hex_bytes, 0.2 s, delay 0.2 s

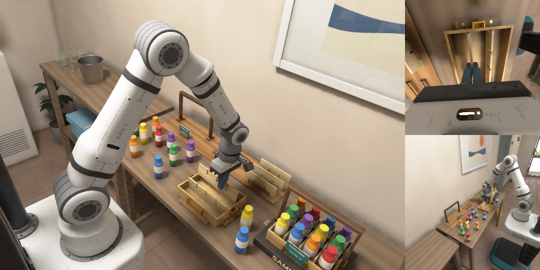R 109 722 720, -8 100 -3, -71 -8 -69, 3. Base. Camera 793, 3 58 81, 100 -6 0

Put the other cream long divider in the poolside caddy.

7FC7EE8187F583E805FF5800800800
